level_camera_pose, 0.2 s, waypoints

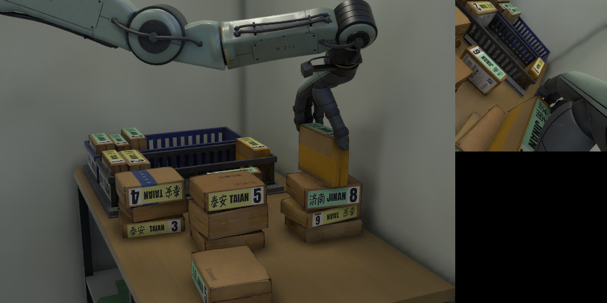R 190 312 1209, 16 98 7, -39 -1 92, 115, tips 20 -18 144, 27 134 143, 5 133 147, -16 128 145. Base. Camera 521, 0 27 96, 100 1 0
R548578552516598507461499592115t500500500i500500500m500500500r500500500 B500500500

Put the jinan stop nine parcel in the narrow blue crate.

R547574553516599507462499593115t499509502i500492503m500489502
